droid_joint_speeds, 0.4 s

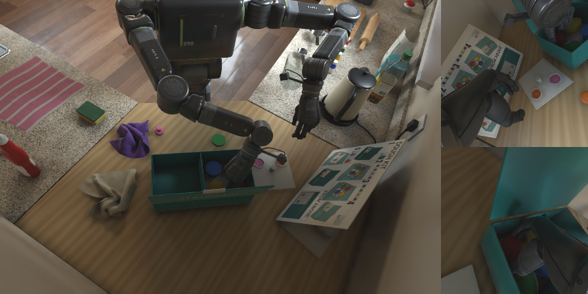R joints 78 -13 -94 51 47 -96 121, 553 67 56, 7 5 -100, 59 -81 0, 51, tips 15 13 124, 25 79 126, 6 79 125, -10 43 56, -22 42 50. L joints 100 80 -102 126 67 -57 41, 412 304 163, 0 0 -100, -98 22 0, 39, tips 15 -20 124, 24 -74 125, 6 -74 125, -10 -40 66, -21 -39 60. Torso joints 393. Base. Camera 926 -199 988, -49 22 -85, 22 97 12

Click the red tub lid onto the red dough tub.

[0.00, 0.00, 0.00, 0.00, 0.00, 0.00, 0.00, 0.42, 0.000, -0.036, 0.003, 0.003, 0.019, 0.002, 0.000, 0.021, 0.003, 0.000, 0.000, 0.000, 0.000, 0.000, 0.000, 0.00, 0.00, 0.00, 0.00, 0.00, 0.00, 0.00, 0.59, 0.000, 0.000, 0.000, 0.000, 0.000, 0.000, 0.000, 0.000, 0.000, 0.000, 0.000, 0.000, 0.000, 0.000, 0.000, 0.000, 0.000, 0.000, 0.000]
